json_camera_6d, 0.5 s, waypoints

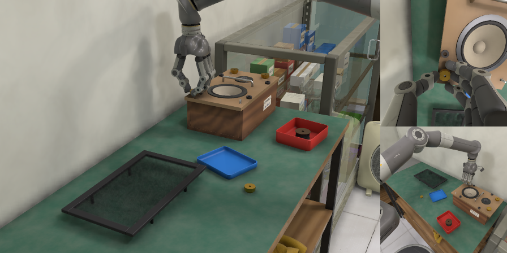R 11 -129 1589, 4 92 40, 91 13 -39, 24, tips 0 -22 175, 30 13 176, 0 26 179, -30 14 176. Base. Camera 683, -1 -91 -41
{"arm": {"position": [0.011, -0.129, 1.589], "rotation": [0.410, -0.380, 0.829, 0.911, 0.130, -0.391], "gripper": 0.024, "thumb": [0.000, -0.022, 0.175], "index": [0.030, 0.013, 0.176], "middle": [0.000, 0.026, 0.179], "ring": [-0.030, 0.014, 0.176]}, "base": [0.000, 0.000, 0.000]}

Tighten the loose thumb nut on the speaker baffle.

{"arm": {"position": [0.013, -0.129, 1.589], "rotation": [0.655, -0.317, 0.685, 0.755, 0.235, -0.613], "gripper": 0.009, "thumb": [0.000, -0.013, 0.172], "index": [0.030, 0.013, 0.176], "middle": [0.000, 0.014, 0.176], "ring": [-0.030, 0.014, 0.176]}, "base": [0.000, 0.000, 0.001]}
